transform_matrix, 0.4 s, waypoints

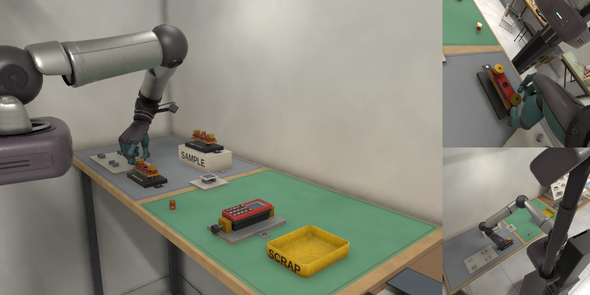R 363 296 42, 0 0 -100, -75 -67 0, 21, tips 16 21 107, 17 72 107, 7 43 70, -10 41 60, -22 40 55. Base. Camera 114 -811 379, 42 87 -25, 90 -44 -1
matrix: 0.666 -0.746 0.000 0.363 -0.746 -0.666 0.002 0.296 -0.001 -0.001 -1.000 0.042; gripper: 0.021; thumb: 0.016 0.021 0.107; index: 0.017 0.072 0.107; middle: 0.007 0.043 0.070; ring: -0.010 0.041 0.060; little: -0.022 0.040 0.055
base: 0.000 0.000 0.000

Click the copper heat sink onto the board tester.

matrix: 0.692 -0.722 -0.001 0.363 -0.722 -0.692 0.001 0.279 -0.001 0.000 -1.000 0.063; thumb: 0.016 0.022 0.107; index: 0.016 0.072 0.108; middle: 0.007 0.044 0.074; ring: -0.010 0.040 0.065; little: -0.022 0.040 0.058
